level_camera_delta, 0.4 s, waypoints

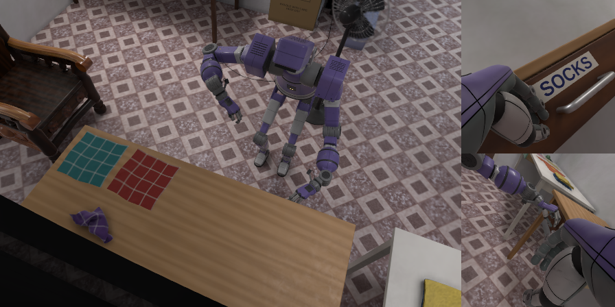R 39 1321 1019, 12 99 -12, 69 -17 -70, 36, tips 15 21 124, 24 72 125, 6 72 125, -10 40 66. L 326 1475 598, -60 67 -44, 54 74 40, 6, tips 15 -36 124, 24 -57 125, 6 -57 125, -10 -40 66. Base. Camera 2184, 1 86 52, 100 -1 0

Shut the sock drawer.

R500500500t500499500i500500500m500500500r500500500 L495501490500500500501t500500500i501500500m500497501r500500500 B500500500
